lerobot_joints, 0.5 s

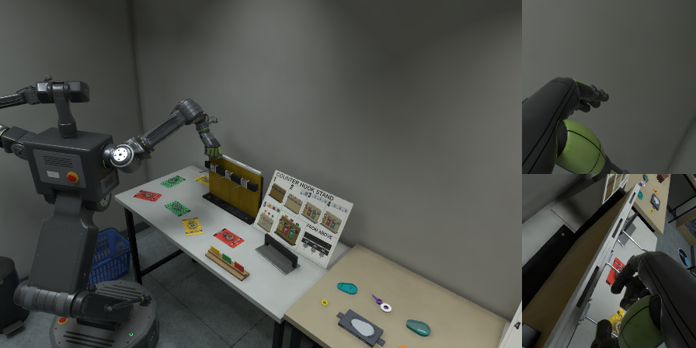R joints -45 139 22 85 107 -95 136, 435 -457 1016, -10 5 -99, -50 -87 1, 21, tips 17 22 107, 17 71 107, 6 44 74, -10 40 66, -21 39 60. L joints 13 107 23 140 53 -76 132, 427 331 1273, 83 -22 -51, -43 -83 -35, 96, tips 15 12 123, 21 -106 124, 4 -106 125, -13 -107 122, -28 -104 102. Torso joints 409. Base. Camera -1150 -951 1829, 87 13 -47, 18 -98 5
{"right_j1.pos": -45.2, "right_j2.pos": 139.2, "right_j3.pos": 22.2, "right_j4.pos": 84.9, "right_j5.pos": 107.5, "right_j6.pos": -95.5, "right_j7.pos": 136.5, "right_grip.pos": 21, "right_thumb_x.pos": 16.6, "right_thumb_y.pos": 22.0, "right_thumb_z.pos": 106.6, "right_index_x.pos": 16.7, "right_index_y.pos": 71.2, "right_index_z.pos": 107.5, "right_middle_x.pos": 6.3, "right_middle_y.pos": 44.0, "right_middle_z.pos": 73.9, "right_ring_x.pos": -9.7, "right_ring_y.pos": 40.4, "right_ring_z.pos": 66.1, "right_little_x.pos": -21.4, "right_little_y.pos": 39.1, "right_little_z.pos": 59.6, "left_j1.pos": 13.3, "left_j2.pos": 107.1, "left_j3.pos": 22.7, "left_j4.pos": 140.4, "left_j5.pos": 52.8, "left_j6.pos": -76.4, "left_j7.pos": 132.2, "left_grip.pos": 100, "left_thumb_x.pos": 15.0, "left_thumb_y.pos": 12.0, "left_thumb_z.pos": 123.1, "left_index_x.pos": 21.1, "left_index_y.pos": -105.6, "left_index_z.pos": 124.2, "left_middle_x.pos": 4.0, "left_middle_y.pos": -106.2, "left_middle_z.pos": 125.3, "left_ring_x.pos": -12.6, "left_ring_y.pos": -106.9, "left_ring_z.pos": 121.5, "left_little_x.pos": -28.2, "left_little_y.pos": -104.4, "left_little_z.pos": 102.2, "t1.pos": 409.2, "forward.pos": 0.0, "left.pos": 0.0, "turn_left.pos": 0.0}

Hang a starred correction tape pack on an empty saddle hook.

{"right_j1.pos": -44.5, "right_j2.pos": 139.1, "right_j3.pos": 22.1, "right_j4.pos": 85.5, "right_j5.pos": 107.6, "right_j6.pos": -95.8, "right_j7.pos": 136.7, "right_grip.pos": 22, "right_thumb_x.pos": 16.5, "right_thumb_y.pos": 21.6, "right_thumb_z.pos": 105.8, "right_index_x.pos": 16.6, "right_index_y.pos": 70.5, "right_index_z.pos": 106.7, "right_middle_x.pos": 6.3, "right_middle_y.pos": 44.0, "right_middle_z.pos": 74.0, "right_ring_x.pos": -9.7, "right_ring_y.pos": 40.4, "right_ring_z.pos": 66.2, "right_little_x.pos": -20.9, "right_little_y.pos": 39.1, "right_little_z.pos": 59.0, "left_j1.pos": 13.3, "left_j2.pos": 107.1, "left_j3.pos": 22.7, "left_j4.pos": 140.4, "left_j5.pos": 52.8, "left_j6.pos": -76.4, "left_j7.pos": 132.1, "left_grip.pos": 100, "left_thumb_x.pos": 15.0, "left_thumb_y.pos": 11.9, "left_thumb_z.pos": 123.1, "left_index_x.pos": 21.1, "left_index_y.pos": -105.6, "left_index_z.pos": 124.2, "left_middle_x.pos": 4.0, "left_middle_y.pos": -106.2, "left_middle_z.pos": 125.3, "left_ring_x.pos": -12.6, "left_ring_y.pos": -106.9, "left_ring_z.pos": 121.5, "left_little_x.pos": -28.2, "left_little_y.pos": -104.4, "left_little_z.pos": 102.2, "t1.pos": 409.2, "forward.pos": 0.0, "left.pos": -0.1, "turn_left.pos": 0.0}
